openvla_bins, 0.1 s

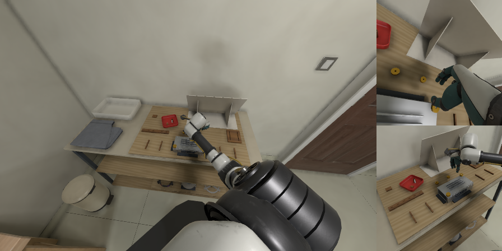R 84 39 878, 1 70 71, 40 -65 64, 38, tips 15 20 124, 24 73 125, 7 73 125, -10 40 66, -21 39 59. Base. Head -39 45. Camera 760, 0 -70 -71

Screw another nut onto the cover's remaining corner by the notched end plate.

126 124 132 128 103 103 102 128 128 128 128 128 128 128 128 128 128 128 128 128 128 128 128 128 128 128 128
